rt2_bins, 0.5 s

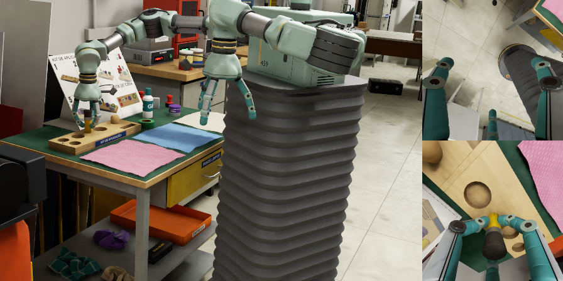R 508 -495 861, 0 0 -100, 64 77 0, 18, tips 0 -15 146, 16 9 146, -16 9 146. L 416 176 1065, 0 0 -100, 0 -100 0, 142, tips 0 82 147, 71 -41 147, -71 -41 147. Base. Camera 1109 1166 1382, -54 -79 -31, -84 54 6

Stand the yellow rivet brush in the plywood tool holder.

0 128 128 128 128 128 128 211 128 118 132 141 135 134 114 135 134 128 128 128 128 128 128 0 128 128 128 128 128 128 128 128 128 128 128 128
